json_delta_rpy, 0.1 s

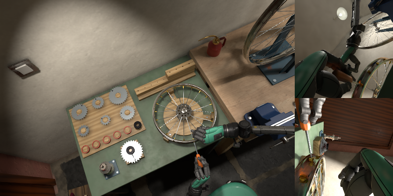R 554 -24 147, 83 36 -42, -25 92 31, 0, tips 21 44 80, 17 48 125, 6 44 75, -10 40 66, -23 39 60. L 440 22 55, 91 -34 25, 39 47 -79, 11, tips 15 -32 124, 24 -58 125, 6 -57 125, -10 -43 56, -22 -42 50. Base. Camera 387 207 1181, 39 -13 -91, -54 -83 -11

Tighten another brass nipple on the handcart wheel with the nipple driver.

{"left": {"grip": 0.00}}
